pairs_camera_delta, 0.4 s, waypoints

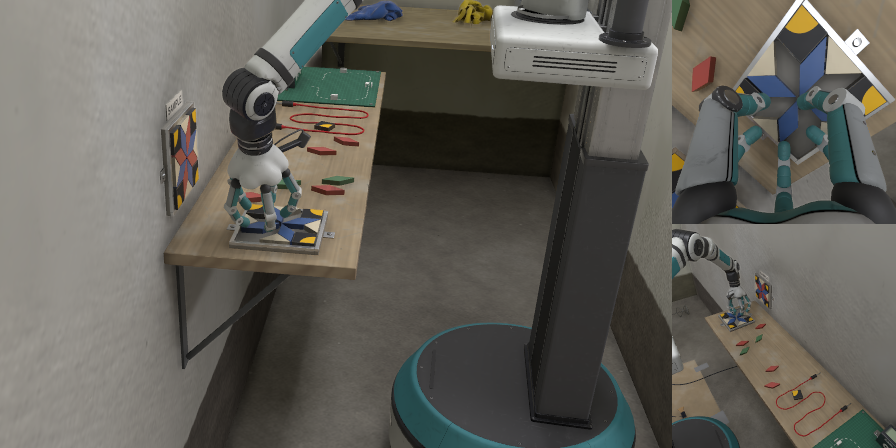R -134 -24 1399, 2 73 68, -30 65 -70, 61, tips 0 -39 147, 36 -12 147, 23 31 147, -22 31 147, -36 -12 147. Base. Camera 645, 4 -90 -44

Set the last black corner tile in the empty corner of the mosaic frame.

position x=+24 y=-72 z=+125 rotation rx=-3.9 ry=-3.1 rz=-2.3 grip=+2 thumb thumb_x=+0 thumb_y=-1 thumb_z=+0 index index_x=+1 index_y=+0 index_z=+0 middle middle_x=+1 middle_y=+1 middle_z=+0 ring ring_x=-1 ring_y=+1 ring_z=+0 little little_x=-1 little_y=+0 little_z=+0 | base forward=+0 left=+0 turn_left=+0.0
